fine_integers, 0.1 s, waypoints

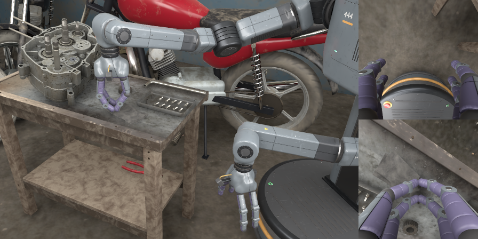R 804 -299 687, 0 0 -100, 97 -23 0, 0, tips 22 -7 177, 22 9 177, -22 6 176, -22 -6 176. L 452 5 375, 0 0 -100, 0 -100 0, 151, tips 22 88 176, 22 -88 176, -22 -88 176, -22 88 176. Camera 943 741 1248, -29 -80 -52, -94 33 2
80365,-29909,68683,-24608,-19483,-26,0,2183,-717,17676,2211,887,17662,-2211,618,17628,-2211,-637,17609,45226,463,37529,-31413,-6,6,15130,2211,8761,17588,2211,-8769,17584,-2211,-8769,17584,-2211,8770,17584

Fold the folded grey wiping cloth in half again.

80496,-30086,68887,-25390,-18452,-27,0,2182,1804,16268,2211,-2717,15525,-2211,-2721,15591,-2211,2524,15672,45200,543,37451,-31414,-6,3,15130,2211,8762,17588,2211,-8770,17584,-2211,-8770,17584,-2211,8771,17584
